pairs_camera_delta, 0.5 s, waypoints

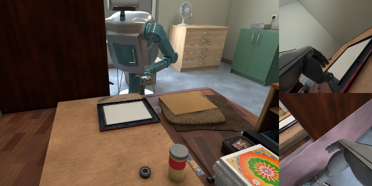R -259 -38 1412, 81 59 7, -46 70 -54, 96, tips 15 -12 123, 21 106 124, 4 106 125. L 18 -5 1106, -12 96 -25, 11 27 96, 30, tips 15 -25 124, 21 -69 125, 4 -69 125. Camera 616, 2 -90 -44

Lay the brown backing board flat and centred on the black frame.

R: position x=+0 y=+0 z=+0 rotation rx=-0.1 ry=+0.0 rz=+0.1 | L: position x=+113 y=+14 z=-42 rotation rx=+3.7 ry=-9.3 rz=-4.8 grip=+10 thumb thumb_x=+0 thumb_y=+5 thumb_z=+0 index index_x=+0 index_y=-5 index_z=+0 middle middle_x=+0 middle_y=-5 middle_z=+0
